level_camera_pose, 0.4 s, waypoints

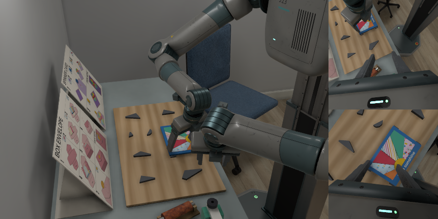R 55 818 1037, -20 93 29, 80 -1 60, 95. L 138 686 779, 5 86 50, 99 0 -11, 61. Camera 862, -1 54 84, 100 1 0
R514705509480593529580499560095 L534671445505586550599500489061

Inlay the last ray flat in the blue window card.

R514703509479593529580500560043
